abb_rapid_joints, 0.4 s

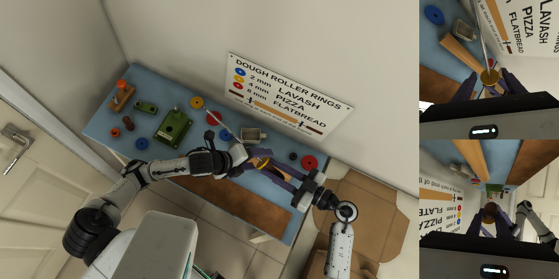R joints 42 27 -38 79 -66 69 -69, 514 5 174, -3 97 -23, -100 -2 5, 33. L joints 34 18 -33 125 28 -91 -66, 512 41 187, 63 -41 -66, 60 -28 75, 75. Torso joints 361. Base. Camera 189 -10 1130, 28 22 -94, 62 -78 0
T_ROB_R: MoveAbsJ [42.5,26.7,-37.5,79.0,-65.9,68.8,-68.7], vmax, fine, tool0;
T_ROB_R: g_MoveTo 32.8;
T_ROB_L: MoveAbsJ [34.0,17.8,-32.6,125.5,28.3,-91.5,-66.1], vmax, fine, tool0;
T_ROB_L: g_MoveTo 74.7;
Set_torso [361.0];
Set_base [0.0,0.0,0.0];

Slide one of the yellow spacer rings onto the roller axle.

T_ROB_R: MoveAbsJ [41.8,27.3,-37.0,79.9,-65.8,68.2,-69.2], vmax, fine, tool0;
T_ROB_R: g_MoveTo 0.0;
T_ROB_L: MoveAbsJ [33.2,20.8,-31.4,132.8,28.9,-93.8,-65.8], vmax, fine, tool0;
